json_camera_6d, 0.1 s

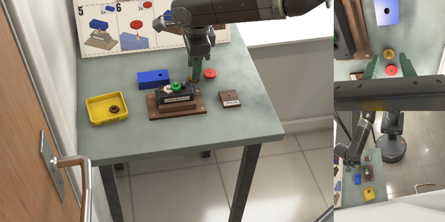R 69 -107 1023, 2 66 75, -16 -74 65, 42. Camera 739, -2 -66 -75
{"arm": {"position": [0.069, -0.107, 1.023], "rotation": [-0.987, 0.129, -0.092, -0.158, -0.740, 0.653], "gripper": 0.042}}

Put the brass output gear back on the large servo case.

{"arm": {"position": [0.069, -0.104, 1.027], "rotation": [-0.987, 0.130, -0.091, -0.158, -0.741, 0.653], "gripper": 0.042}}
